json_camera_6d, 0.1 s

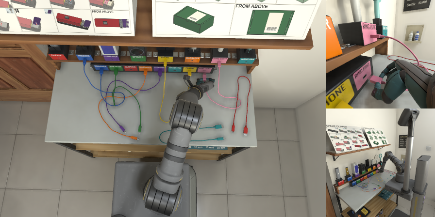R 197 -141 1210, 0 -49 87, 100 -4 -2, 7, tips 15 25 91, 15 50 92, 5 38 53. Base. Camera 1145, 0 -29 -96
{"arm": {"position": [0.197, -0.141, 1.210], "rotation": [-0.041, -0.870, -0.492, 0.999, -0.037, -0.019], "gripper": 0.007, "thumb": [0.015, 0.025, 0.091], "index": [0.015, 0.050, 0.092], "middle": [0.005, 0.038, 0.053]}, "base": [0.000, 0.000, 0.000]}

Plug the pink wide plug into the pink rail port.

{"arm": {"position": [0.197, -0.147, 1.212], "rotation": [-0.072, -0.868, -0.491, 0.997, -0.067, -0.028], "gripper": 0.000, "thumb": [0.015, 0.035, 0.087], "index": [0.017, 0.039, 0.086], "middle": [0.006, 0.038, 0.052]}, "base": [0.000, 0.000, 0.000]}
